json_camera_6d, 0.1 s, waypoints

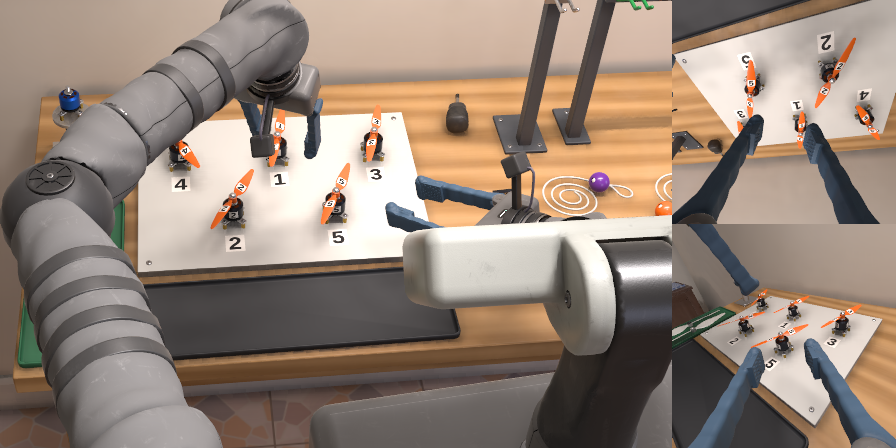R 99 -28 1425, -76 -25 60, 62 -54 57, 50. L -63 -111 1418, 6 39 92, -96 -23 16, 50. Camera 1096, 4 -70 -71
{"right": {"position": [0.099, -0.028, 1.425], "rotation": [-0.180, -0.805, -0.566, 0.620, -0.539, 0.570], "gripper": 0.050}, "left": {"position": [-0.063, -0.111, 1.418], "rotation": [-0.275, 0.893, -0.357, -0.960, -0.232, 0.159], "gripper": 0.050}}

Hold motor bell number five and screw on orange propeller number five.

{"right": {"position": [0.099, -0.028, 1.424], "rotation": [-0.176, -0.808, -0.563, 0.623, -0.534, 0.572], "gripper": 0.050}, "left": {"position": [-0.063, -0.111, 1.418], "rotation": [-0.272, 0.893, -0.359, -0.960, -0.229, 0.159], "gripper": 0.050}}
